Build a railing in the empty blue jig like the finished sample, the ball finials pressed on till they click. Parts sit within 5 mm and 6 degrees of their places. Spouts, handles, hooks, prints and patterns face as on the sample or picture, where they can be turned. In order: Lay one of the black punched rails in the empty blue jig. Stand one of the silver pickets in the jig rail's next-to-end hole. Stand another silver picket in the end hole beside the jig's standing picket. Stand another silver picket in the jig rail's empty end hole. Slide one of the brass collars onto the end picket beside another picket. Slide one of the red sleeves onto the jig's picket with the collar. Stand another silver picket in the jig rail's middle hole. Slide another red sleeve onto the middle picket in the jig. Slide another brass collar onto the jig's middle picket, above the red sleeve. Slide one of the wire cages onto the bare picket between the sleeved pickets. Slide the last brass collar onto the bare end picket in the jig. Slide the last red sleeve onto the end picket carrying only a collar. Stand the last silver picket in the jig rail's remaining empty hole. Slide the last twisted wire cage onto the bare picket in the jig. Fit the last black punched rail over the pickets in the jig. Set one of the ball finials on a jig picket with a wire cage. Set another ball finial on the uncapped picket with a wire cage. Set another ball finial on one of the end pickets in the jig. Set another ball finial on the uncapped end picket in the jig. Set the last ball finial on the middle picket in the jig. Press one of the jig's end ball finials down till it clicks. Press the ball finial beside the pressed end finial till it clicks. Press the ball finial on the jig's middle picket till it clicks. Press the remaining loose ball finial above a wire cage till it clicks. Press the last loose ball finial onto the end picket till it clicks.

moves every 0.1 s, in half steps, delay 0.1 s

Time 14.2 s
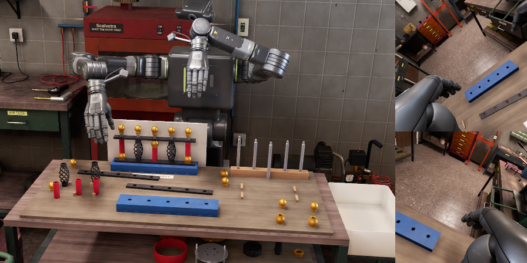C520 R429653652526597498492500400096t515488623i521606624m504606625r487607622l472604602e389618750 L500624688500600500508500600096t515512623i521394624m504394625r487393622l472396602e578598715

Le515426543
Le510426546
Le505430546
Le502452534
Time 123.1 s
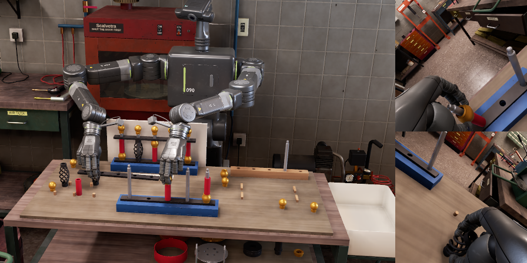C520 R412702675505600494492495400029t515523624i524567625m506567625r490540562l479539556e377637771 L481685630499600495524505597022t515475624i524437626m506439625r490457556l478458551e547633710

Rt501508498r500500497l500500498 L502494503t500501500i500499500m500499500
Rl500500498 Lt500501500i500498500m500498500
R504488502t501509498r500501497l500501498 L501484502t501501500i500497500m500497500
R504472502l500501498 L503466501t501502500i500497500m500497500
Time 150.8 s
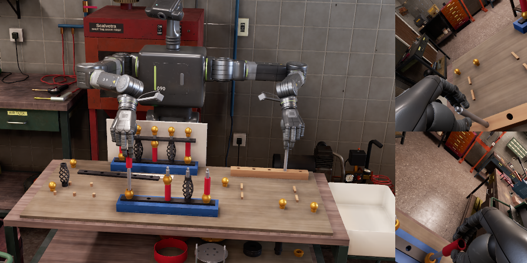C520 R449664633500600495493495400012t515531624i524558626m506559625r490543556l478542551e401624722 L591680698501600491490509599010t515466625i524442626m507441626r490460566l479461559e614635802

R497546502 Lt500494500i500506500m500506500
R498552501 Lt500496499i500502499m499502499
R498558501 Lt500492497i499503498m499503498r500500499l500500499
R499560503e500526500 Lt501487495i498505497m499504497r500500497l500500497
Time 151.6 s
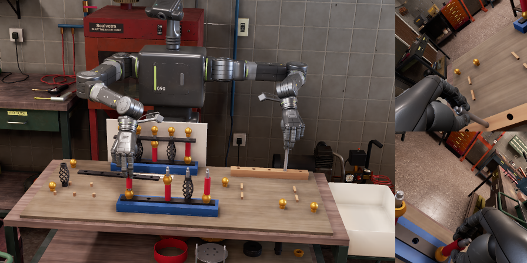C520 R449684633500600495493495400012t515531624i524558626m506559625r490543556l478542551e400633722 L591680698501600491490509599002t515462624i524445626m506444625r490460562l479461556e614635802

Lr500499497l501499498
Ll500500498
hold
Lr500499497l500500498
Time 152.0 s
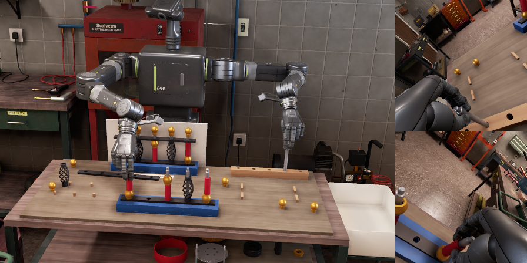C520 R449684633500600495493495400012t515531624i524558626m506559625r490543556l478542551e400633722 L591680698501600491490509599002t515462624i524446626m506444625r490459559l479460553e614635802

hold
R497498502
Lr500499499l500499499
hold
Rt501512497
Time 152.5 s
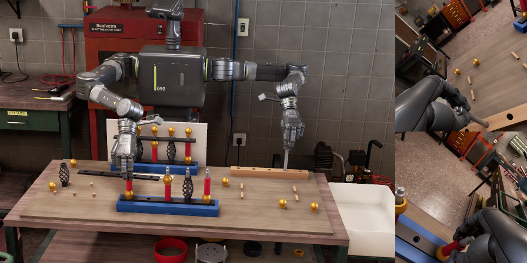C520 R448684633500600495493495400012t515531624i524558626m506559625r490543556l478542551e400633722 L591680698501600491490509599002t515462624i524446626m506444625r490458557l478459552e614635802

hold
hold
Rt501506499i500496499m500498500 L498478501
R498496501t501500500i500501500m500499500 L497460502
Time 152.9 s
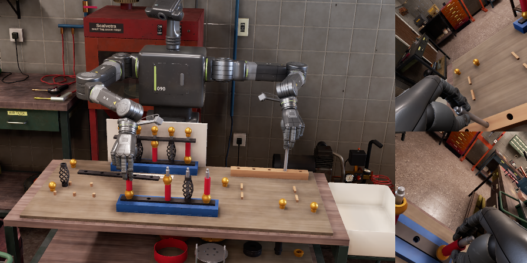C520 R448684633500600495493495400013t514531625i524558626m506559625r490543556l478542551e400633722 L591680698501600491490509599002t515462624i524446626m506444625r490457556l478459551e614635802

Rt501499500m500501500 L494444501
R497492502t501499500i499502500m500502500 L488442503
R497476502t500498500i500502500m500503500 L469446500
R497454502t500498500i500503500m500503500 L445454499
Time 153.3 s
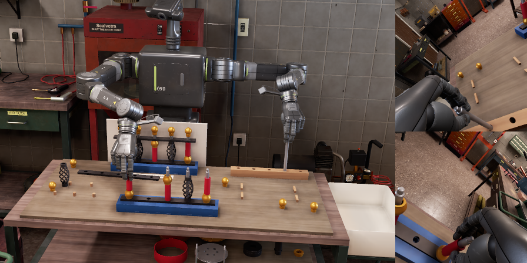C520 R448683633500600495493495400017t515529625i524560626m506561625r490543556l478542551e400632722 L590671698501600491490509599002t515462624i524446626m506444625r490457556l478459551e614635800

R499432503t500493500i500510500m500508500r500498504l501498502 L416460494500502500500
R496420505t500488500i500515500m500513500l500499502 L398464488
R481424512t500484500i500517500m500517500r500498507l501498505 L384470480500504500500
R460440523t500483500i500517500m500518500l500499503e457466518 L379476476500504500500
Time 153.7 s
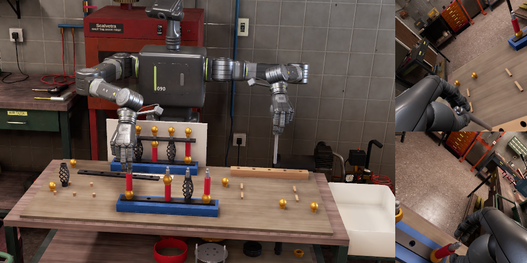C520 R448671633500600495493495400037t515520625i524572626m507572625r490541559l478541553e399626722 L575664696501600491491509599002t515462624i524446626m506444625r490457556l478459551e614631788

R431460541499496498500t500487500i500513500m500514500r500500503l501498504e420474531 L376480471500504500500
R407474555499494498500t500493500r500500502 L377480468500504500500
R390492566501492497500i500503499r500500502l501499502 L376482464500506500500e463464380
R389504567501492497500l500500502 L380486462500506500500e452464381
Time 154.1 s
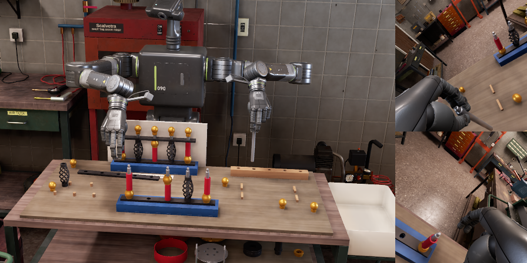C520 R435664641500600494495494400068t514505625i524588626m507588625r490541564l479538557e381623730 L552660690500600491494509599002t515462624i524446626m506444625r490457556l478459551e610626766

R390514569502490496500r500500502 L384488457500506500500e443460385
R393520567502488496500 L386488453
R391526568501488497500l500501501 L387490450500504500500
R392532565501490497500 L387492448497506499500
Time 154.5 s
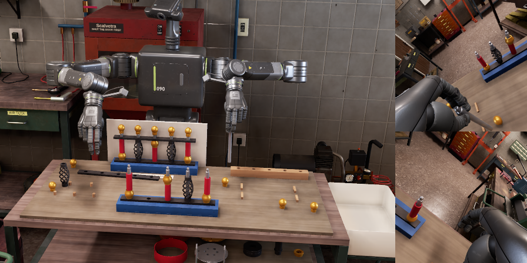C520 R414667653503600495502495400069t514505625i524588625m507588625r490541566l479538559e362627745 L530659682500600491497509600002t515462624i524446626m506444625r490457556l478459551e597619745

R392538565501490497500e426520593 L388496445498506501500
R398540563501492497500e439516587 L390496441498506501500
R407544558501492497500e448516587 L393498437500506500500
R420546550501494497500e462520571 L396502435500506500500
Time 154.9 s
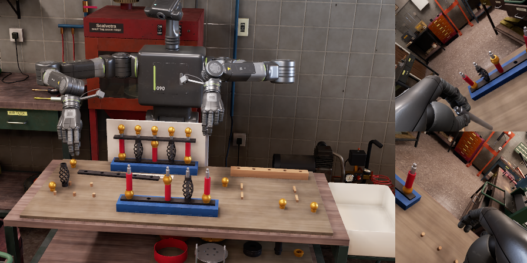C520 R395674665505600495507494400069t514505625i524588625m507588625r490541566l479539560e349631762 L508658670500600491501509600002t515462624i524446626m506444625r490457556l478459551e580616728

R442542536e475514551 L398500431498506501500t502487496i498507497m500505498
R467538523 L402504426
R489522512 L406506424498504501500
L409508422498504501500
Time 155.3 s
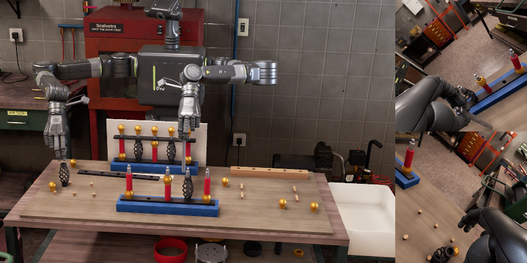C520 R384683671506600495510494401069t514505625i524588625m507588625r490541566l479539560e345633769 L488659657500600491504509600002t516462625i524446625m506444626r490457556l478459551e560616717

L413510420498504501500
L419514419498504501500e385512475
L430518426
L445520435
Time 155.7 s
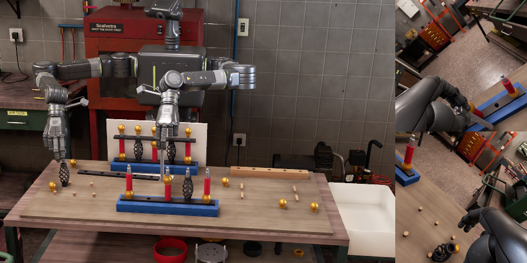C520 R384683671506600495510495401069t514505625i524588625m507588625r490541566l479539560e345633769 L471662642500600492507508599002t516462625i524446625m506444626r490457556l478459551e539619712

L466522453
L483520468
L495512484
L501504494
